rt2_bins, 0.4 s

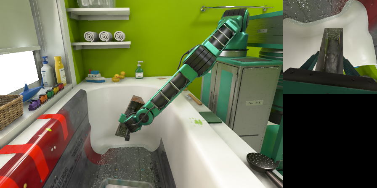R 868 -44 251, 10 -90 -41, 90 -10 43, 84. Camera 836 904 753, -5 -94 -32, -100 6 -2

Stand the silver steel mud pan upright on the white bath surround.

0 122 117 172 161 108 110 107
